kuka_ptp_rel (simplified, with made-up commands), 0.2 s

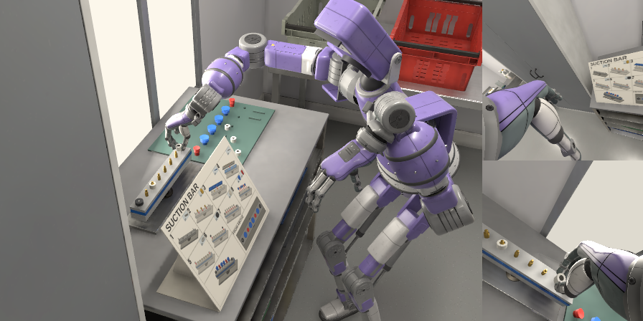R joints 120 50 -97 95 53 -82 90, 606 -293 930, -1 0 -100, 75 -66 -1, 12, tips 15 33 124, 24 62 125, 6 59 125, -10 43 56. L joints 113 70 -27 103 81 -114 23, 434 388 1221, 0 0 -100, -100 0 0, 96, tips 15 12 123, 21 -106 124, 4 -106 125, -13 -107 122. Torso joints 396. Base. Camera 953 1166 2033, -28 -73 -62, -93 36 0

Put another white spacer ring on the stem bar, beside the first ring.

R: PTP_REL {A1 0.38, A2 -9.20, A3 -0.58, A4 -11.13, A5 1.66, A6 1.21, A7 -1.29}
R: GRIP(0.4)
L: PTP_REL {A1 0.07, A2 -0.04, A3 0.00, A4 0.01, A5 -0.01, A6 -0.06, A7 0.03}
